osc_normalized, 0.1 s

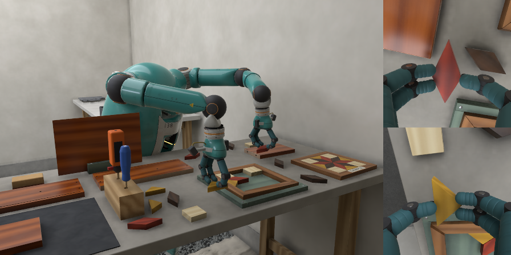R 575 -405 66, 2 -1 -100, -86 51 -3, 23, tips 0 -22 130, 12 18 131, -12 18 131. L 563 72 63, 4 11 -99, 93 -38 -1, 29, tips 0 24 129, 12 -22 132, -12 -22 132. Base. Camera 981 -1189 432, -52 83 -21, 85 52 -1

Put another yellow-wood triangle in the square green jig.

[0.000, 0.000, 0.000, 0.000, 0.000, 0.000, 0.87, 0.000, 0.000, 0.000, 0.000, 0.000, 0.000, 0.000, 0.000, 0.000, 0.000, 0.000, 0.000, 0.000, 0.000, 0.000, 0.78, 0.000, 0.000, 0.000, 0.000, 0.000, 0.000, 0.000, 0.000, 0.000, 0.035, 0.072, 0.000]
